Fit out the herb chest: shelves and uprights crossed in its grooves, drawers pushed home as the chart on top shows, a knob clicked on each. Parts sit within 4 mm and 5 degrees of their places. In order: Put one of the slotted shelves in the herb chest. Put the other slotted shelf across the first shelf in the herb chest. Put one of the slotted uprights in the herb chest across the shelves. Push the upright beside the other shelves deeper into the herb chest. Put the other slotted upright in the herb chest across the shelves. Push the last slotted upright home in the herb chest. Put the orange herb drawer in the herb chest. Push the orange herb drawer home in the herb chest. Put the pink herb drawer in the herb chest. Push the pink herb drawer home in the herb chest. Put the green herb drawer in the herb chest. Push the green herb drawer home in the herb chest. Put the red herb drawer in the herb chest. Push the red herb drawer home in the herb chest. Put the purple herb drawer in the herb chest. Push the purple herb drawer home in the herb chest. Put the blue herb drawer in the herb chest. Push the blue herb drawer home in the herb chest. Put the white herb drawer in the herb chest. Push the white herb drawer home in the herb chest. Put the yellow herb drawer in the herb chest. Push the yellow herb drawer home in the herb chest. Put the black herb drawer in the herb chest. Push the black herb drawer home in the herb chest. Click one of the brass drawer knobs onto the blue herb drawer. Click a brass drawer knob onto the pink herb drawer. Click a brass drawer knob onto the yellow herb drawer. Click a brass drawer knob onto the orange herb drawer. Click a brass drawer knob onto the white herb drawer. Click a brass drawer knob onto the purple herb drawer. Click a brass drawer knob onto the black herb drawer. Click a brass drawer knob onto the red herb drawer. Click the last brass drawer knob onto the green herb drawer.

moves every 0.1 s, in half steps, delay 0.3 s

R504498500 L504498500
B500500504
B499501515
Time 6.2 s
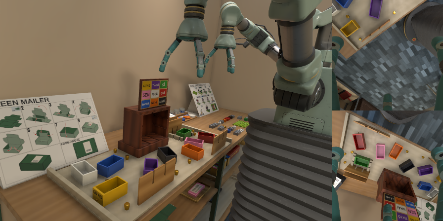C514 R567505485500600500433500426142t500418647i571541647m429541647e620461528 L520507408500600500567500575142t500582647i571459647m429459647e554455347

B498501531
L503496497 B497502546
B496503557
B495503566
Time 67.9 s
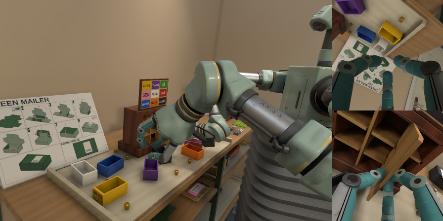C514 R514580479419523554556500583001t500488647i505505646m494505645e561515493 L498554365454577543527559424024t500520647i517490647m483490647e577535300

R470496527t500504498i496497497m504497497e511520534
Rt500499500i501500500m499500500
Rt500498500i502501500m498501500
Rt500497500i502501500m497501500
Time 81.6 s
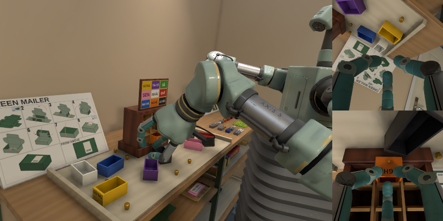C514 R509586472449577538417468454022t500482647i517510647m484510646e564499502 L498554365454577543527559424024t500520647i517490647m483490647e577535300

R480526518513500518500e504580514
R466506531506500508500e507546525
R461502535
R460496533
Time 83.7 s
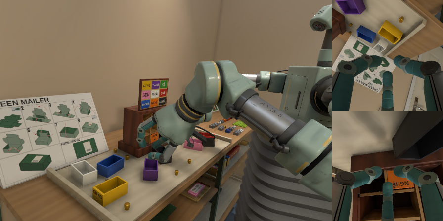C514 R512593479448575541415457469023t500480647i517510647m483510647e566516513 L498554365454577543527559424024t500520647i517490647m483490647e577535300

R585472591452544456500
R583478586468532468500
R567494566482518480500
R544516544
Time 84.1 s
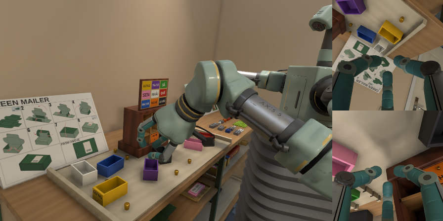C514 R525589491483598514403481512024t500480647i517510647m483510647e578512535 L498554365454577543527559424024t500520647i517490647m483490647e577535299

R523528522498504495500
hold
hold
R503500501500500500500
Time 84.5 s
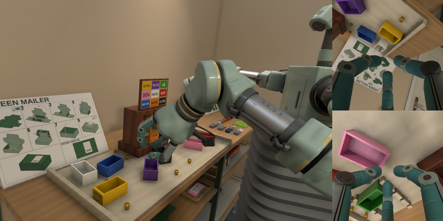C514 R537588503499600500404499528024t500480647i517510647m483510647e589511547 L498554365454577543527559424024t500520647i517490647m483490647e577535299

hold
hold
R502516499500498500500
R501534497
R501544497
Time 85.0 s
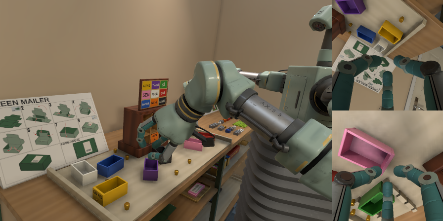C514 R538591504500600500404500529024t500480647i517510647m483510647e590513548 L498554365454577543527559424024t500520647i517490647m483490647e577535299

R502544499498498501500t500504500i495498500m504498500
R503538501t500505500i495497500m505497500
R503534501t500505500i495497500
R503520501t500505500i495497500m505497500
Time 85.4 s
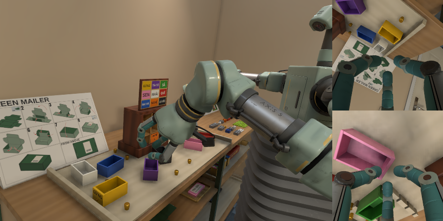C514 R538596504501600500404500528024t500480647i517510647m483510647e589516547 L498554365454577543527559424024t500520647i517490647m483490647e577535299

Rt500505500i495497500m505497500
Rt500500499i499499500m505497500
Rt500499499i500499499m506496499
Rm506496499
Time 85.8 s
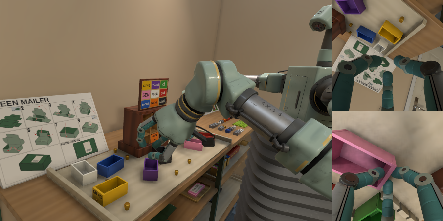C514 R538602504500600500404500527012t500486647i512507647m488507647e589520547 L498554365454577543527559424024t500520647i517490647m483490647e577535299

Rt500505498i493496496m506496496
Rt500514493i482490489m515490488
Rt500522488i474485481m523485480
Rt500524486i474484479m525484478
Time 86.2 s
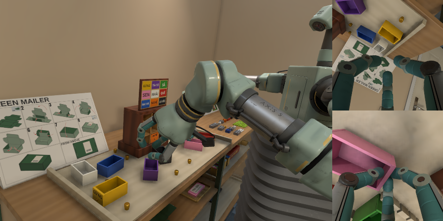C514 R538602504500600500404500527008t500485647i511506647m493505648e589520547 L498554365454577543527559424024t500520647i517490647m483490647e577535299

R503498501t500523487
R503486501
R503462503
R501444497501492502500
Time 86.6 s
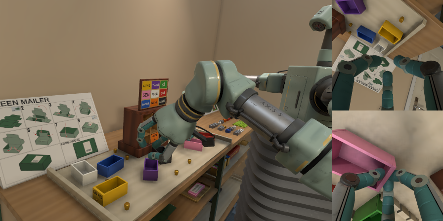C514 R538602504500600500404500527001t500487646i506504645m495504645e589520547 L498554365454577543527559424024t500520647i517490647m483490647e577535299

R498440486501478502500
R493450466502454499500
R486462445502426499500
R482470427503404501500
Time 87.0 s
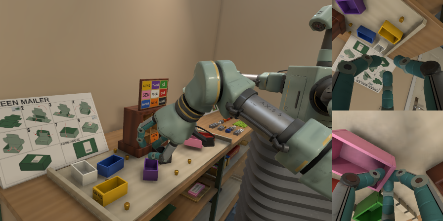C514 R538597503500600500403500525001t500487646i506505645m495504645e589517548 L498554365454577543527559424024t500520647i517490647m483490647e577535299

R482474416503392501500
R486474410503388501500
R487472409503386501500
R487472409502386499500
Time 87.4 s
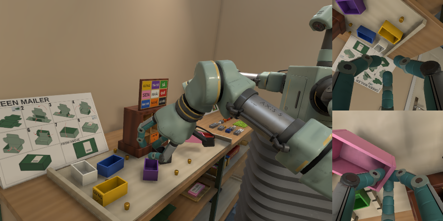C514 R535590494499600501402499482001t500487646i506505645m495504645e585515543 L498554365454577543527559424024t500520647i517490647m483490647e577535299

R486474410502386499500
R484474411502386499500
R478474413502386499500
R474474418503386501500
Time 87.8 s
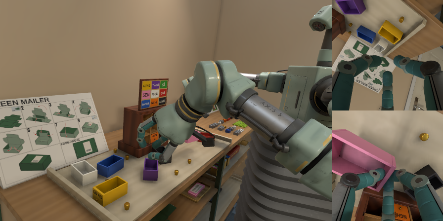C514 R532586478498600502435500424001t500487646i506505645m495504645e577516534 L498554365454577543527559424024t500520647i517490647m483490647e577535299

R467474423503384501500e462524421
R458474431504384500500e465526417
R446474439504384498500e471528417
R442472449504392498500e473522416
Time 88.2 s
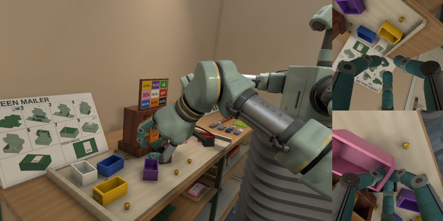C514 R528582463498600502497502400001t500487646i506505645m495504645e570517522 L498554365454577543527559424024t500520647i517490647m483490647e577535299

R442476460502404499500
R448484477502426499500
R452490495500450500500
R464496508501474502500
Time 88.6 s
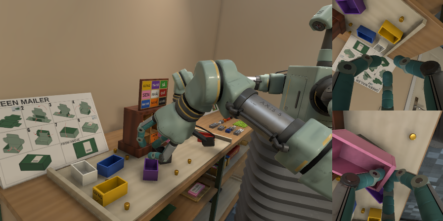C514 R518578452498600502559503420001t500487646i506505645m495504645e564521508 L498554365454577543527559424024t500520647i517490647m483490647e577534300

R483498510501488502500
hold
R502496504
hold
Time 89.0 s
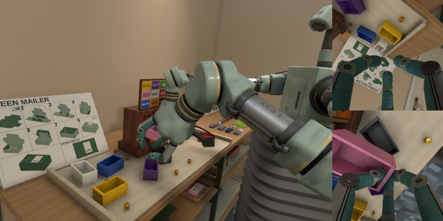C514 R510577451498600502580503440001t500487646i506505645m495504645e562523499 L498554365454577543527559424024t500520647i517490647m483490647e577535300

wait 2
R499496503
R496496506
R493496510
R493496510
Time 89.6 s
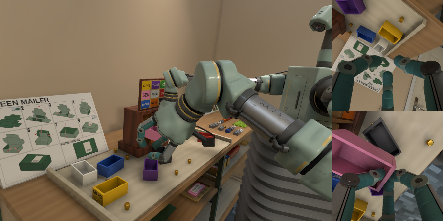C514 R509577452497600502580503441001t500487646i506505645m495504645e562524499 L498554365454577543527559424024t500520647i517490647m483490647e577535299

R493498510500498500500
R493498510
R492498510
R493496508500500500500
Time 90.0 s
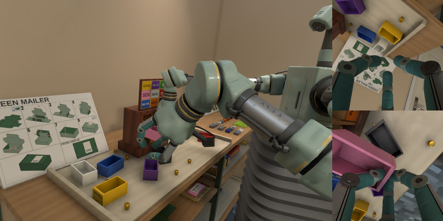C514 R508577453497600502580503441001t500487646i506505645m495504645e562523499 L498554365454577543527559424024t500520647i517490647m483490647e577535299

R493496508
R493496508
hold
hold
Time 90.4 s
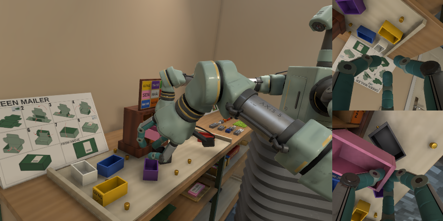C514 R506577454498600502581503441001t500487646i506505645m495504645e562524498 L498554365454577543527559424024t500520647i517490647m483490647e577535300

R503496503
hold
hold
hold
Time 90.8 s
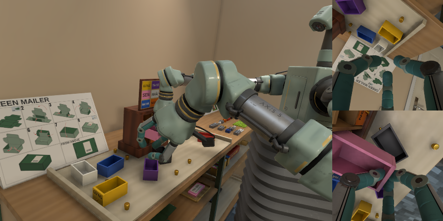C514 R505577455498600502581503441001t500487646i506505645m495504645e562524497 L498554365454577543527559424024t500520647i517490647m483490647e577535299

R493498510505500506500
R484498518510500513500
R479500522518500525500
R479500522524500533500
R480500520529500540500
R481498517530500541500t500523486
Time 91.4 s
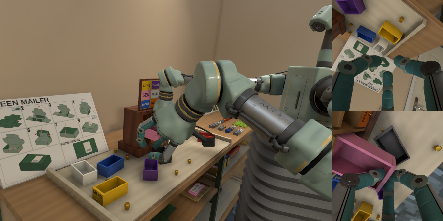C514 R503577456495600505581507441001t500487646i505505645m495504645e562524497 L498554365454577543527559424024t500520647i517490647m483490647e577535299

R482496515529500540500
R486498513525500535500i476485480m524484479
R492496510518500525500t500518489i483489487m517488486
Rt500507495i498497497m501497496
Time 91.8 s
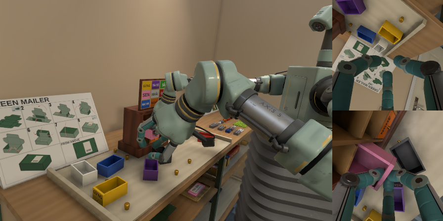C514 R499578460475595519577532444002t500486647i505505645m495505645e562524500 L498554365454577543527559424024t500520647i517490647m483490647e577535299

Rt500498499i509504502m490504501
Rt500498499i511505503m489504502
Ri510504503m490504503
Rt500499499i506502501m493502501
